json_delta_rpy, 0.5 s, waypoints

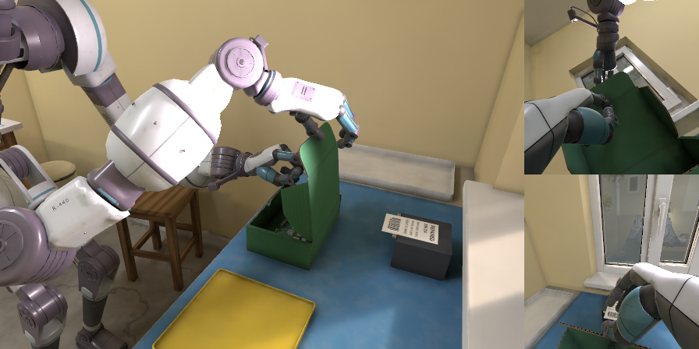R 835 190 280, 12 58 -81, 99 0 15, 27, tips 22 36 153, 30 84 154, 5 84 155. L 781 213 132, 91 -8 -41, -41 4 -91, 0, tips 45 -96 117, 40 -134 150, 7 -50 80. Base. Camera 1018 -507 554, -39 80 -46, 90 44 1

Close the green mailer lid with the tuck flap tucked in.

{"right": {"position": {"x": -17.9, "y": 2.4, "z": -30.0}, "rotation": {"roll": -0.1, "pitch": 4.7, "yaw": 0.1}, "grip": 0.30, "thumb": {"thumb_x": -0.3, "thumb_y": -9.2, "thumb_z": 0.6}, "index": {"index_x": 0.0, "index_y": 0.1, "index_z": 0.0}, "middle": {"middle_x": 0.0, "middle_y": -0.5, "middle_z": -0.3}}, "left": {"position": {"x": 1.8, "y": 0.9, "z": -8.0}, "rotation": {"roll": 0.4, "pitch": 0.8, "yaw": -0.3}, "thumb": {"thumb_x": 0.6, "thumb_y": -0.8, "thumb_z": -0.1}, "index": {"index_x": -0.1, "index_y": -3.0, "index_z": -0.7}, "middle": {"middle_x": 0.0, "middle_y": 0.0, "middle_z": -0.1}}, "base": {"forward": 0.2, "left": -0.2, "turn_left": 0.0}}
